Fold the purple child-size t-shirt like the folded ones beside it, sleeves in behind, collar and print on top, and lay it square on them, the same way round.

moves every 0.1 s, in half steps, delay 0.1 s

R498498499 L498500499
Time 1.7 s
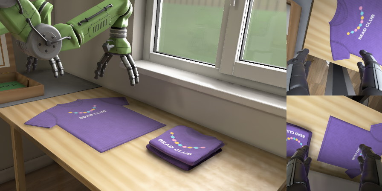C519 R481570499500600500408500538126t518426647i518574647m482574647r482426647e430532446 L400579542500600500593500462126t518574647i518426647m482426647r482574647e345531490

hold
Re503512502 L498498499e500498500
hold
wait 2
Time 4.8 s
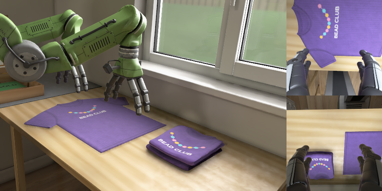C519 R492580459500600500427500568126t518426647i518574647m482574647r482426647e427543428 L432589529500600500573500432126t518574647i518426647m482426647r482574647e362541499

hold
hold
Lt500499500i500501500m500501500r500499500
R495504503500494500500t500506500i500494500m500494500r500506500 L495504503500494500500t500494500i500506500m500506500r500494500
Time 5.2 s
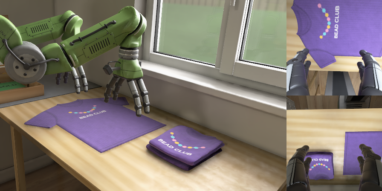C519 R492580459500600500427500568126t518426647i518574647m482574647r482426647e427543428 L432589529500600500573500432126t518574647i518426647m482426647r482574647e362541499

R494510506500486500500t500512500i500489500m500489500r500511500 L489508507500486500500t500488500i500512500m500512500r500488500
R493514508500480500500t500511500i500489500m500489500r500511500e495502496 L486512510500480500500t500489500i500511500m500511500r500489500
R494516511500478500500t500509499i500490499m500490499r500510499e495498496 L486512510500478500500t500491500i500511500m500511500r500489500
R494518513500476500500t500506500i500489500m500489500r500511500e495498496 L486514512500476500500t500494500i500511500m500511500r500489500
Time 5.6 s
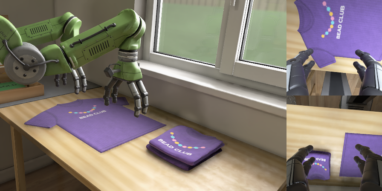C519 R491582461500600500420500560108t518438647i518562647m482562647r482438647e427544428 L430591530500600500580500440107t518562647i518438647m482438647r482562647e362542499

R491520514500474500500t500505500i500489500m500489500r500511500e495500496 L485516514500474500500t500495500i500511500m500511500r500489500
R491522514501472498500t500505500i500488500m500488500r500512500e495500496 L485516514500474500500t500495500i500511500m500511500r500489500
R491522516501472498500t500507500i500489500m500489500r500511500e495506496 L482516515502472501500t500493500i500511500m500511500r500489500e496504499
R491524516502470501500t500508500i500489500m500489500r500511500e497504497 L480518517502470501500t500492500i500511500m500511500r500489500e490510497
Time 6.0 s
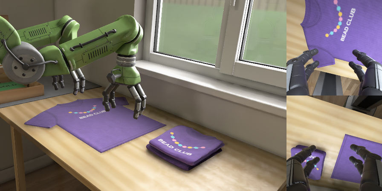C519 R490587464500600500410500544086t518446647i518548647m482548647r482452647e426543427 L427594533500600500590500456087t518554647i518452647m482452647r482548647e360544498

R491524516502468501500t500508500i500488500m500488500r500512500 L480518517501468498500t500492500i500511500m500511500r500489500
R490526518500468500500t500509500i500495500m500495500r500505500 L480518517501466498500t500491500i500505500m500505500r500495500
R490526518501466498500t500509500i500495500m500495500r500505500 L479520519500466500500t500491500i500505500m500505500r500495500
R490528518501466498500t500509500i500497500m500497500r500503500 L479522519500466500500t500492500i500504500m500504500r500496500
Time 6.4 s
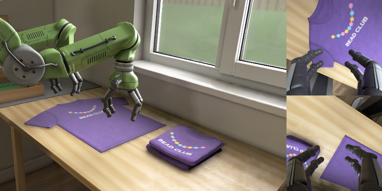C519 R488592468500600499402500522065t518457647i518537647m482537647r482463647e426545427 L424598537500600500598500479065t518543647i518462647m482462647r482538647e358546498

R492526518500466500500t500502499i500494499m500494499r500506499 L479520519500466500500t500498499i500505499m500505499r500495499
R489526520500464500500t500512498i500478495m500478495r500522495 L479520519502464501500t500487497i500521495m500521495r500479495
R490528518502464501500t500504500i500499500m500499500r500501500 L479520519502464501500t500496500i500501500m500501500r500499500
R490528518502464501500t500512499i500489498m500489498r500511498 L479522519500464500500t500490499i500510498m500510498r500490498
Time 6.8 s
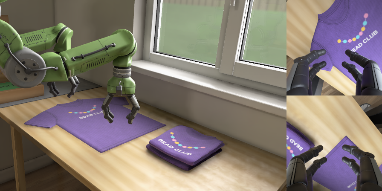C519 R487598472500600499400500496041t518467646i518524645m482524645r482476645e426546427 L419603541500600500600500504041t518532645i518475645m482475645r482525645e357549497

R492526518503466499500t500498501i500510502m500510502r500490502 L479520519500464500500t500503501i500490502m500490502r500510502
R489528520501466498500i500508501m500508501 L479520519500466500500
R490528518500466500500e504514501 L479520519500466500500e498502499
R490526518500466500500 L479520519502466501500
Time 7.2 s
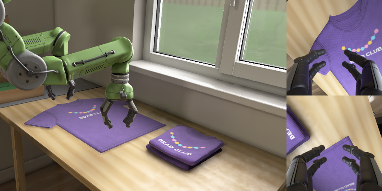C519 R485604476500600500404500471048t518467647i518531646m482531646r482469646e426548427 L416607545500600499596500529049t518533646i518468646m482468646r482532646e356551497

R490524518502468501500r500498500 L480520517502468501500i500499500m500499500r500501500
R491522516503468499500 L482518517500470500500
R491522514501470498500 L482518515500470500500
R491522514500472500500 L482516515502472501500
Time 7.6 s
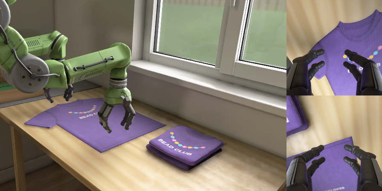C519 R483610480500600500414500449051t518467647i518533646m482533646r482466647e427550428 L412612549500600499586500551052t518534646i518466647m482466647r482534647e356551496

R493520515500474500500 L483514513502474501500
R494518513500476500500 L486512512500476500500
R493518510500478500500 L486512510500478500500
R495514509503480499500 L489512509500480500500
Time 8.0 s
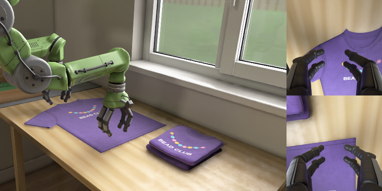C519 R482614483500600499425499434051t518467647i518533646m482533646r482466647e428551429 L409615552500600500575500566052t518534646i518466647m482466647r482534647e356553496

R496512507502482501500 L489510507500482500500
R496508505 L492506504
R497502501500496500500
hold
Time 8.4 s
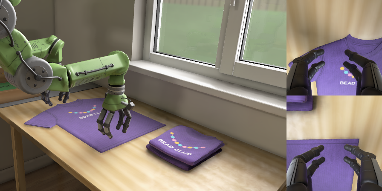C519 R482617485499600500432500427051t518467647i518533646m482533646r482466647e428551429 L407617554500600499568500573052t518534646i518466647m482466647r482534647e356553496

hold
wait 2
R497498497 L499496497
hold
L498498499
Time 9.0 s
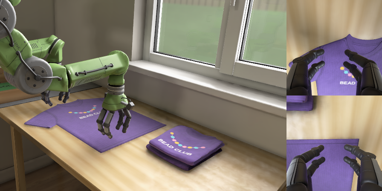C519 R481616484500600500432500427051t518467647i518533646m482533646r482466647e428551429 L407616554500600500568500573052t518534646i518466647m482466647r482534647e356553496

hold
hold
R499502497 L498504499
R499508497 L498508499
R501512498 L500510500
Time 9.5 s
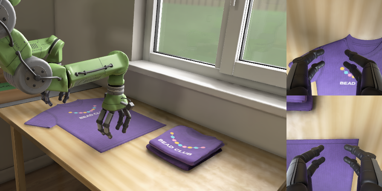C519 R481617484500600500432500427051t518467647i518533646m482533646r482466647e428551429 L407617554500600500569500573052t518534646i518466647m482466647r482534647e356553496

R500512500 L500512500
R500514500 L500514500
R499516497 L498516499
R499516497 L500516500
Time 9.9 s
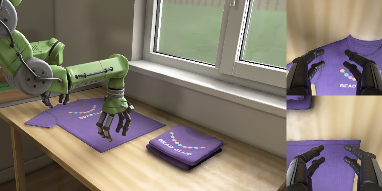C519 R482620484500600500432500427051t518467647i518533646m482533646r482466647e428552429 L407620554500600499568501573052t518534646i518466647m482466647r482534647e356554497

R499514497 L500516500
R499514497 L500514500
R499514497 L500512500
R498512499 L498512499
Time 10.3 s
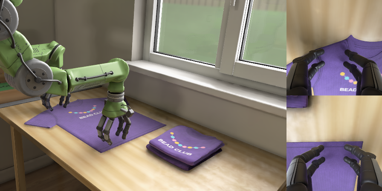C519 R482623484500600500432500427051t518467647i518533646m482533646r482466647e428553429 L407623555500600500568500573052t518534646i518466647m482466647r482534647e357555497

R500508500 L498510499
hold
hold
hold
R498502499 L499502497
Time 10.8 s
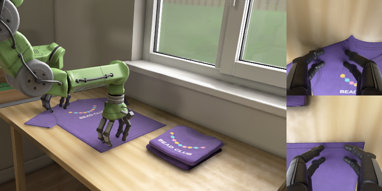C519 R482625484500600500432500427051t518467647i518534646m482534646r482466647e429553429 L407625555500600500569500573052t518534646i518466647m482466647r482534646e357555497

R498504499 L499504497
L498504499
R499502497
Rt500499500 Lr500501500
